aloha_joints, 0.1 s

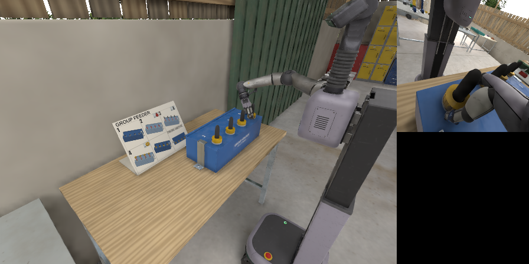R joints 99 37 57 60 143 99 81, 466 -206 171, -32 -19 -93, -52 86 0, 58, tips 13 4 105, 20 75 106, 6 74 105, -8 34 55. Torso joints 805. Base. Camera -23 900 713, 56 -66 -50, -76 -65 0
[1.728, 0.646, 0.995, 1.054, 2.487, 1.724, 1.408, 0.72, 0.013, 0.004, 0.105, 0.020, 0.075, 0.106, 0.006, 0.074, 0.105, -0.008, 0.034, 0.055, 0.805, 0.000, 0.000, 0.000]

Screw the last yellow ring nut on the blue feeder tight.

[1.742, 0.520, 0.971, 1.074, 2.296, 1.869, 1.052, 0.72, 0.012, 0.003, 0.105, 0.020, 0.075, 0.106, 0.006, 0.074, 0.106, -0.008, 0.034, 0.055, 0.805, 0.000, 0.000, 0.000]
